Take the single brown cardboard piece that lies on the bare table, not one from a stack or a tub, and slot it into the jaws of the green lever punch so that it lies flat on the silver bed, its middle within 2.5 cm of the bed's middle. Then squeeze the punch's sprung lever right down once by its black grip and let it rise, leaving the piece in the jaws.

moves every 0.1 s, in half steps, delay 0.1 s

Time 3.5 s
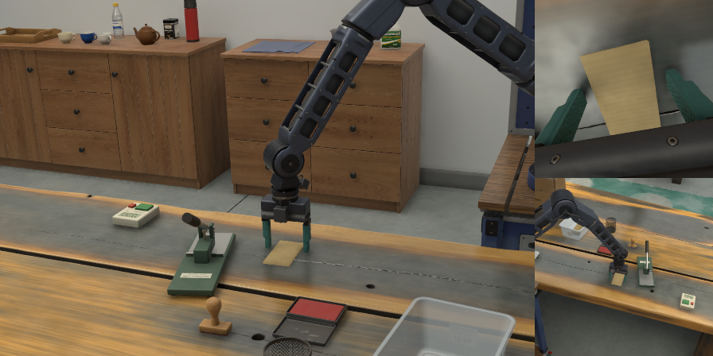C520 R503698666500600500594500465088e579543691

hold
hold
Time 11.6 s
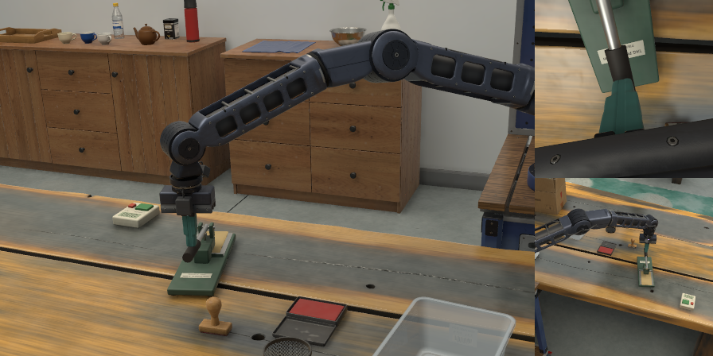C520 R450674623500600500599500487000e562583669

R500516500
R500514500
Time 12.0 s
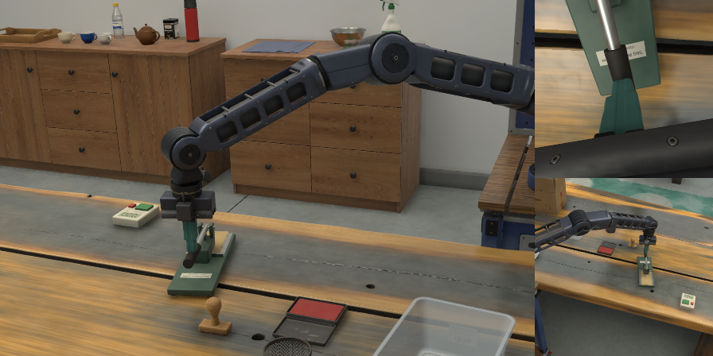C520 R450676623500600500599500487000e561584669

R500496502
R501476504
R502452509
R503432515
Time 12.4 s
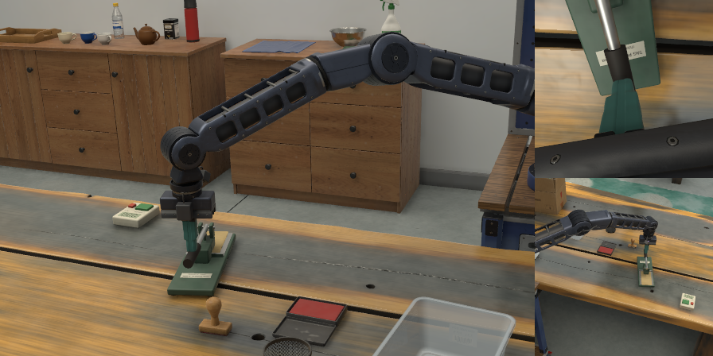C520 R450675623500600500599500487000e561583669

R502426521
R503428525
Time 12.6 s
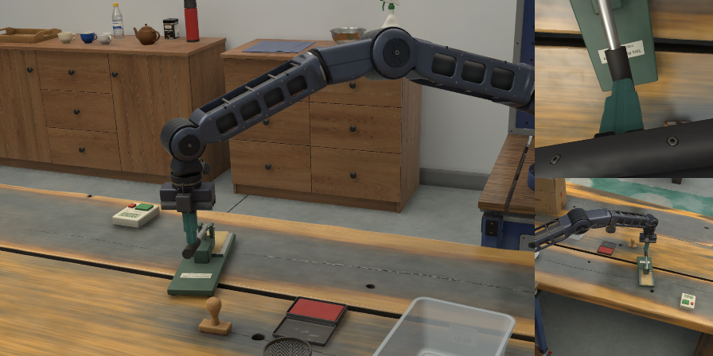C520 R450670624500600500599500487000e562580670

R503438527
R503446525
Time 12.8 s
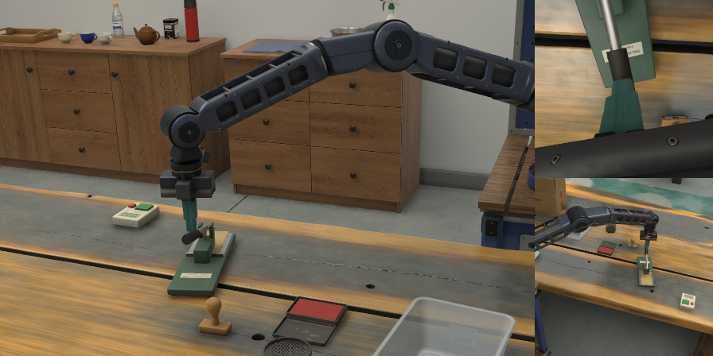C520 R450662627500600500599500487000e564575672

R502448523
R502440521500500500540
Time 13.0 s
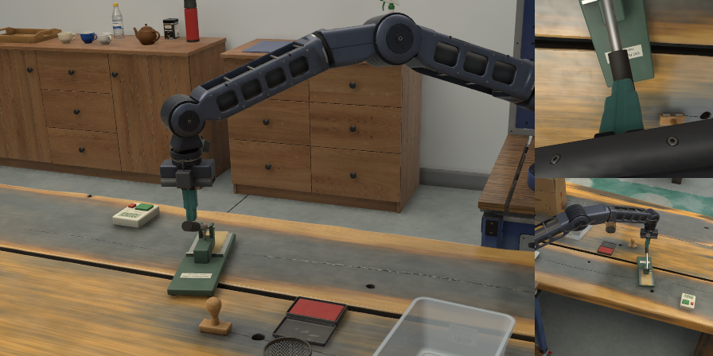C520 R450658629500600500599500487000e565573673

R503424525500500500540
R504406531500500500540
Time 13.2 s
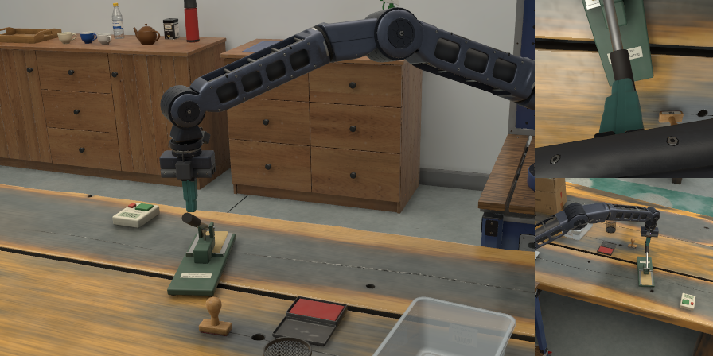C520 R450654630500600500599500487000e565571674

R507396548500500500540
R509400563500500500540
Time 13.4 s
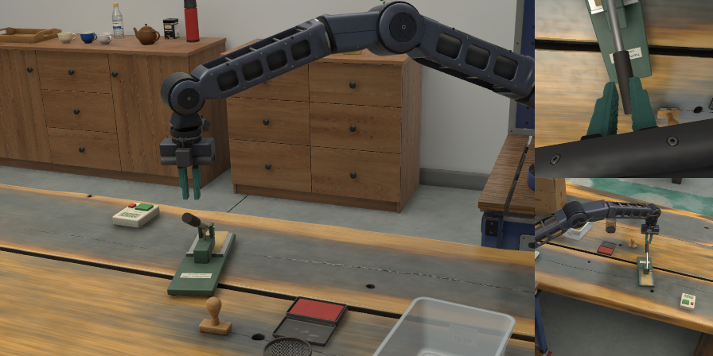C520 R451646633500600500599500487025e567567675

R510420565500500500540
R509446552500500500540
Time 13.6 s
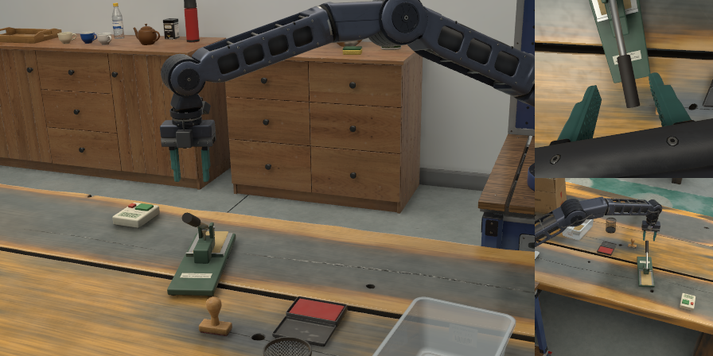C520 R451637638500600500599500487064e569562678

R506474534500500500526
hold
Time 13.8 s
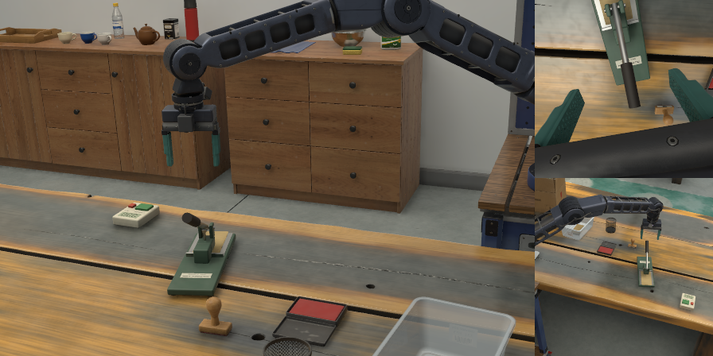C520 R452632643500600500599500487104e571558681

hold
hold
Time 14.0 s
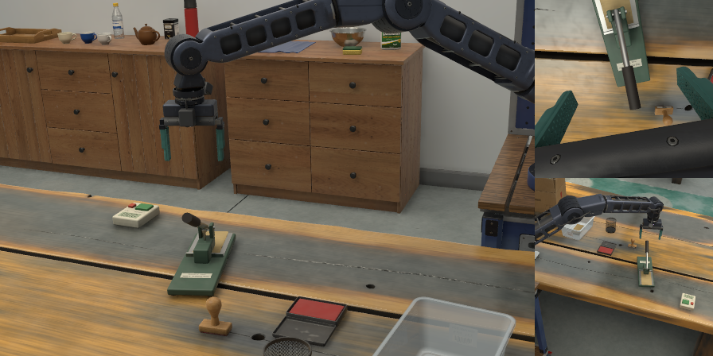C520 R453631645500600499599500487110e571556683

hold
hold
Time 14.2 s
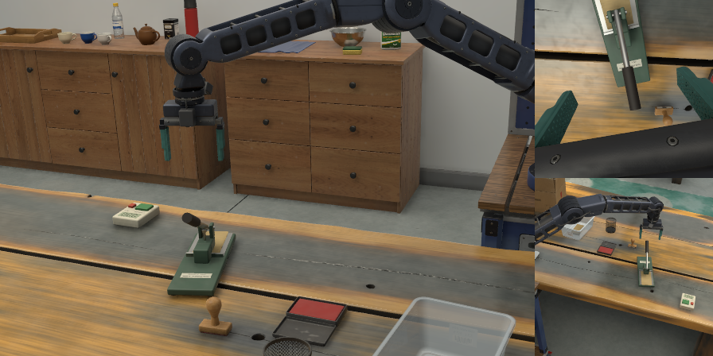C520 R453631645500600500599500487110e571556683

hold
hold
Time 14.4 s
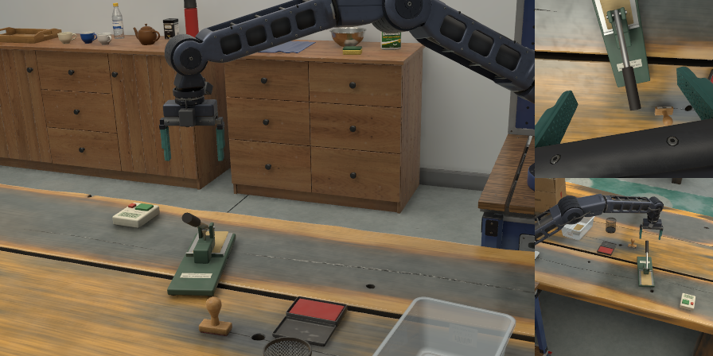C520 R453631645500600500599500487110e571556683

hold
hold
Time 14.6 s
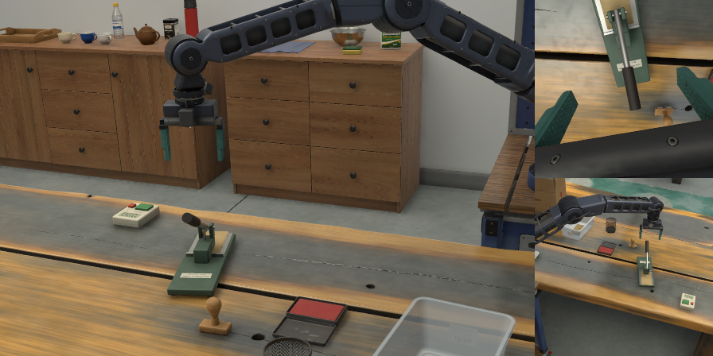C520 R453631645500600500599500487110e571557683

hold
hold
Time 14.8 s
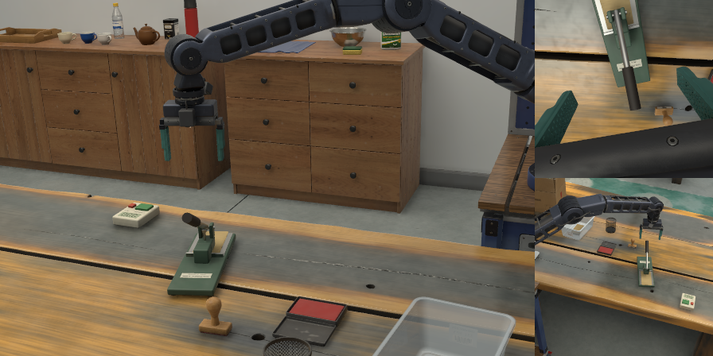C520 R453631645500600500599500487110e571557683

done
